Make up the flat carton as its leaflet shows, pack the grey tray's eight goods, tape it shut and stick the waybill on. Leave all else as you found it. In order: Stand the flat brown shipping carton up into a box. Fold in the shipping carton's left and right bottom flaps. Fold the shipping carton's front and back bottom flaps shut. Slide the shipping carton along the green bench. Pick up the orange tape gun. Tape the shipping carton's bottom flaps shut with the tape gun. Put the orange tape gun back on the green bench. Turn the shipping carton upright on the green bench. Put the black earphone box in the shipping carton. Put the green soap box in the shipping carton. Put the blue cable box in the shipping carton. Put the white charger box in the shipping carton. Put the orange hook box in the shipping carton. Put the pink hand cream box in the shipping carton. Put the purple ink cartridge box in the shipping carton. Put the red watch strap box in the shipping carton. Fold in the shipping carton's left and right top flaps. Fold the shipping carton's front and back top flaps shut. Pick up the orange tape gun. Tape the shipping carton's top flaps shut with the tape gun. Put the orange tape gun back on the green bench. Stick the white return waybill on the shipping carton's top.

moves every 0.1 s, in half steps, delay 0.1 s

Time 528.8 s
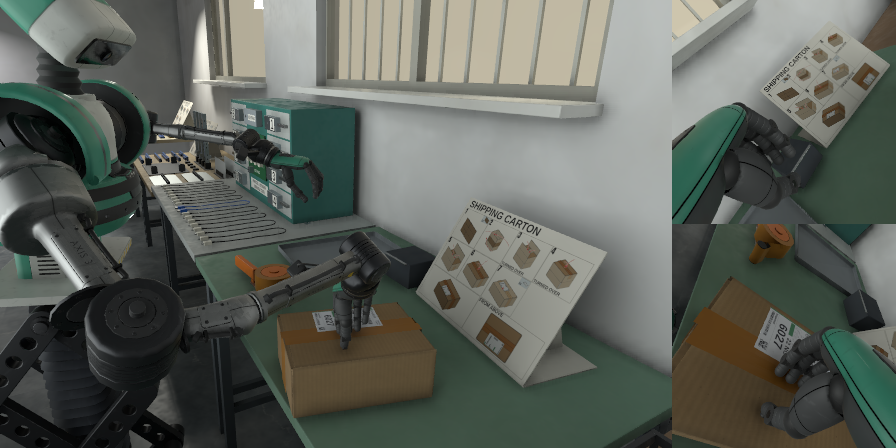C518 R505613432500600500490500600032t520522625i521569625m504569625r487570622l473572609e446566356 L483575541541591492411542519016t515469624i521438626m504438625r487437621l472435609e363534575

R531516515t493503500
R531516515t492503499
R531516515t491503499
R531514513t490504499
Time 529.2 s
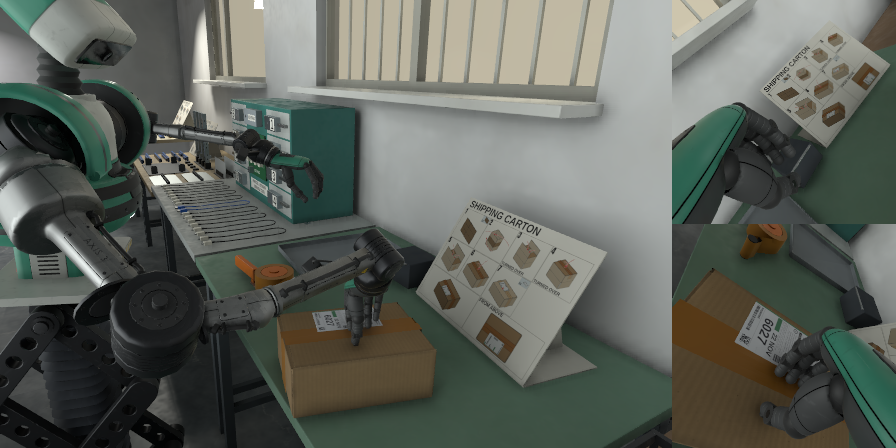C518 R510613435500600499490501600030t519523624i521569625m504569625r487570622l473572609e450566362 L484575541541591492411542519016t515469624i521438626m504438625r487437621l472435609e363534575

R523504510t493502500
R515490507t497504499i500499500m500499500
R508476505t501507499i500497500
R502464502t502498500i500501500m500501500
